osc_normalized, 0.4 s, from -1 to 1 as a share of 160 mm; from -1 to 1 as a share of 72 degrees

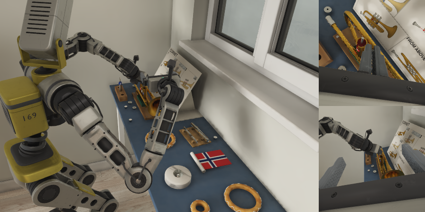R 397 -206 348, 42 91 -7, 91 -42 2, 110. L 563 111 141, 65 26 -71, 38 -93 0, 4. Base. Camera -200 -924 763, 56 65 -52, 77 -64 2

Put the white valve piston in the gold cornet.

[0.000, 0.000, 0.000, 0.000, 0.000, 0.000, -1.00, 0.000, 0.001, -0.020, 0.000, 0.000, 0.000, 1.00, 0.000, 0.000, 0.000]
